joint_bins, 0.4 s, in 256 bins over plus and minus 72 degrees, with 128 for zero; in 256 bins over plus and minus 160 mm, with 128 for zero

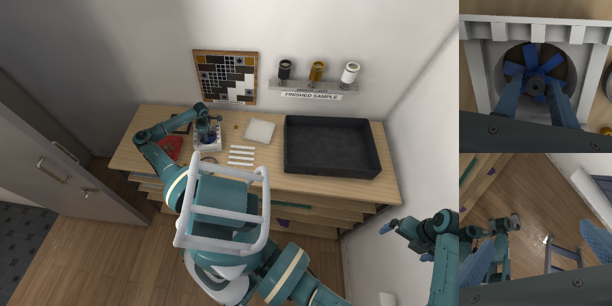R joints -2 116 17 99 118 -99 16, 362 -441 283, 0 0 -100, 0 -100 0, 110. L joints 36 86 -39 101 -94 88 139, 380 486 56, 0 0 -100, -82 -58 0, 34. Torso joints 379. Base. Camera -67 -175 1055, 37 41 -84, 66 -75 -7

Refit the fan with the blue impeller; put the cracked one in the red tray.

128 128 128 128 128 128 128 255 128 128 129 128 128 128 163 0 128 128 128 128
